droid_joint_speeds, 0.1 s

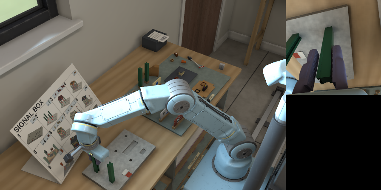R joints -44 38 1 73 -24 82 111, 484 420 101, 0 0 -100, 100 0 0, 24. Torso joints 403. Base. Camera -74 863 1062, 43 -60 -68, -82 -58 0

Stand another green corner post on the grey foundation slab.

[-0.01, -0.07, -0.02, -0.17, -0.09, 0.29, -0.12, 0.67, 0.001, 0.000, 0.000, 0.00]
